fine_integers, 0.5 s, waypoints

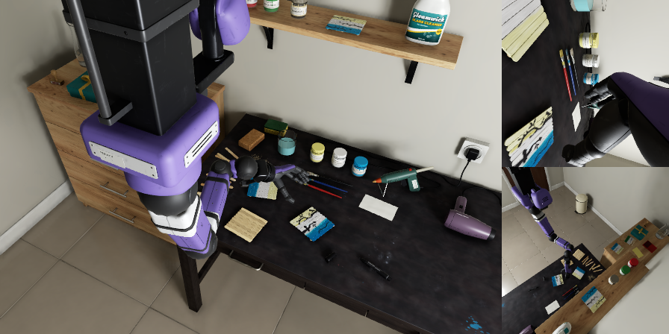R 521 -114 111, 0 -74 -67, 100 -1 1, 83, tips 15 -1 123, 21 97 121, 4 96 123, -12 97 120, -30 96 101. Base. Camera -424 -381 1143, 65 31 -69, 44 -90 1
52067,-11355,11103,17333,17147,-7611,8262,1531,-96,12261,2119,9737,12096,390,9596,12345,-1229,9660,12043,-2968,9638,10132,0,0,0

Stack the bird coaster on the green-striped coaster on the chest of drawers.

50973,-15892,7593,19708,15014,-8983,9310,1331,-2496,11561,2119,11837,10996,399,12003,11316,-1232,12047,11055,-2868,11438,8832,0,1,0
